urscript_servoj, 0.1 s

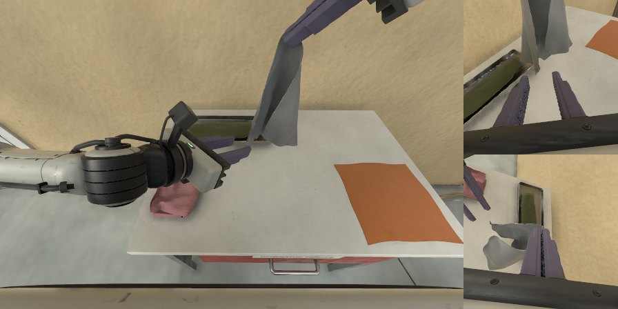R joints 124 52 -92 107 110 -65 -30, 499 -107 1211, 45 51 -73, 88 -14 45, 2. L joints 71 42 -83 142 27 -65 63, 418 -12 1009, 62 -58 -53, -68 -73 0, 40. Torso joints 365. Base. Head 0 52. Camera 145 0 1327, 62 0 -79, 0 -100 0
servoj([2.1577, 0.9096, -1.5975, 1.8713, 1.9216, -1.1348, -0.5207]) # right
rq_move(251) # right
servoj([1.2388, 0.7376, -1.4490, 2.4791, 0.4672, -1.1424, 1.1040]) # left
rq_move(176) # left
set_torso([0.365])
set_base([0.000, 0.000, 0.0000])
set_head([0.0016, 0.9066])

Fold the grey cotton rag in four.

servoj([2.1575, 0.9095, -1.5974, 1.8705, 1.9224, -1.1351, -0.5212]) # right
rq_move(255) # right
servoj([1.2360, 0.7294, -1.4511, 2.4684, 0.4628, -1.1400, 1.1027]) # left
set_head([0.0016, 0.9085])
